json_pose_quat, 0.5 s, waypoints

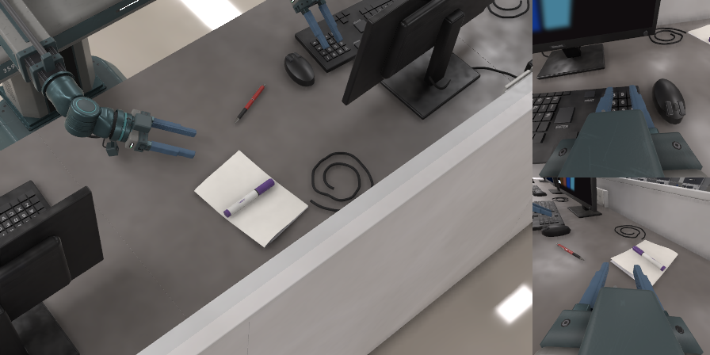R 630 -19 82, 59 72 -36, 78 -63 1, 46. L 579 445 54, 88 -8 -47, -8 -100 1, 30. Camera 1523 -609 1630, -39 36 -84, 63 78 4
{"right": {"position": [0.630, -0.019, 0.082], "rotation": [0.241, -0.744, -0.355, -0.513], "gripper": 0.046}, "left": {"position": [0.579, 0.445, 0.054], "rotation": [0.024, 0.857, -0.034, 0.513], "gripper": 0.030}}

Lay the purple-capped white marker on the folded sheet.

{"right": {"position": [0.624, -0.019, 0.082], "rotation": [0.229, -0.752, -0.337, -0.518]}, "left": {"position": [0.579, 0.445, 0.055], "rotation": [0.024, 0.858, -0.034, 0.513]}}
